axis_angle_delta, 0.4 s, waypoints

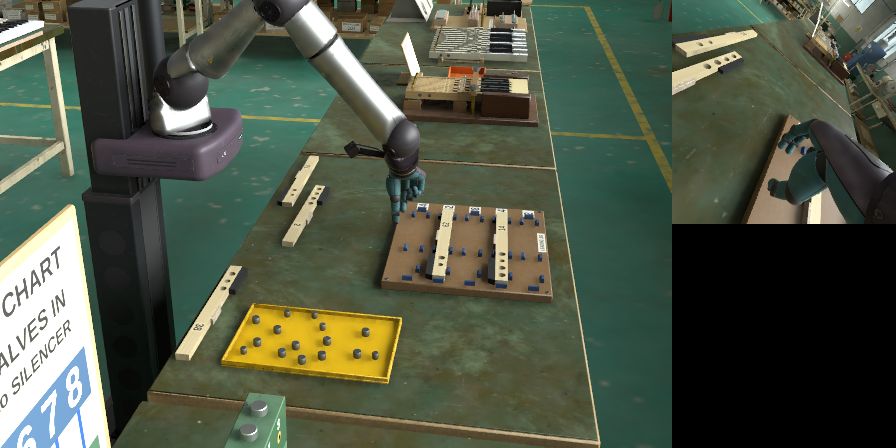R 523 28 878, 1 0 -100, 1 100 0, 46, tips 15 16 124, 24 77 125, 7 77 125, -10 40 66, -21 39 60. Base. Camera 697 -1621 1621, -17 89 -42, 98 18 0

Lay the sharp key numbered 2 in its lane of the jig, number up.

position: -8.1 2.1 0.0; rotation: -0.01 0.02 1.00 32.9; gripper: 4.6; thumb: 0.0 0.0 0.0; index: 0.0 0.1 0.0; middle: 0.0 0.1 0.0; ring: 0.0 0.0 0.0; little: -0.1 0.0 -0.1
